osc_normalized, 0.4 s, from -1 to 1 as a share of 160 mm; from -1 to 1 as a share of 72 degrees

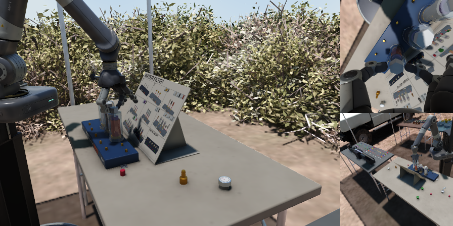R 430 144 181, 0 0 -100, 20 98 0, 41, tips 0 -34 158, 30 124 157, 0 31 160, -30 125 156. Base. Camera 944 -846 518, -25 92 -31, 97 26 -2

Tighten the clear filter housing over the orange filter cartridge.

[0.001, 0.002, -0.011, 0.000, 0.000, 0.078, 0.45, 0.000, 0.000, 0.000, 0.000, 0.000, 0.000, 0.000, 0.000, 0.000, 0.000, 0.000, 0.000, 0.000, 0.000, 0.000]
